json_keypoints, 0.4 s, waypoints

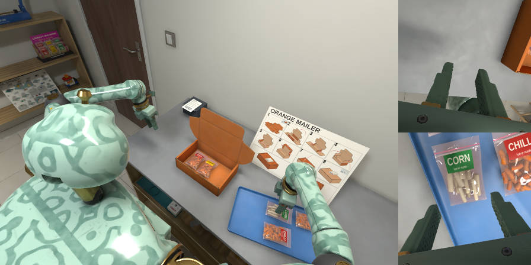R 538 -347 909, 0 1 -100, -97 -24 -1, 66. L 489 299 999, 11 -21 -97, -3 -98 21, 30. Base. Camera 51 -277 1657, 58 40 -71, 59 -81 2
{"right": {"points": [537.6, -348.9, 1029.0, 579.7, -337.1, 909.3, 496.3, -357.5, 908.8]}, "left": {"points": [475.5, 324.4, 1115.0, 487.8, 274.1, 1003.8, 489.3, 323.4, 993.2]}, "base": [0.0, 0.0, 0.000]}

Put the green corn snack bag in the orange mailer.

{"right": {"points": [539.7, -362.9, 1003.7, 585.1, -350.7, 884.0, 494.6, -371.8, 883.5]}, "left": {"points": [475.5, 324.3, 1115.0, 487.8, 274.1, 1003.8, 489.3, 323.4, 993.2]}, "base": [0.0, -0.2, 0.000]}
